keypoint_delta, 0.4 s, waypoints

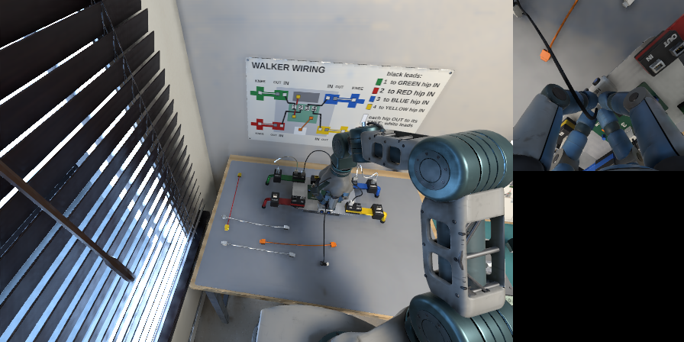R 246 688 473, 0 100 0, 14 0 99, 2, tips 0 -14 156, 13 0 159, 0 8 157, -13 0 159. Base. Camera 807, 0 75 66, 100 0 0

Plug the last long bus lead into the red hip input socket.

R500492501501500505499500496t500522486i462500472m500468475r538500473 B500500500
